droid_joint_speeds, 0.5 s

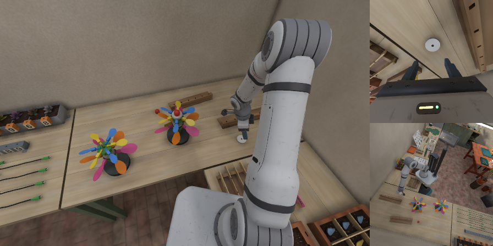R joints -3 40 117 -41 33 -46, 520 -53 97, -3 -36 -93, 100 -6 -1, 68. Torso joints 598. Base. Head 11 53. Camera -3 165 801, 59 12 -80, 20 -98 0

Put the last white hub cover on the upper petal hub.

[0.02, 0.17, -0.05, -0.13, -0.08, 0.16, 0.39, 0.000, 0.000, 0.000, 0.000, 0.00, 0.00]
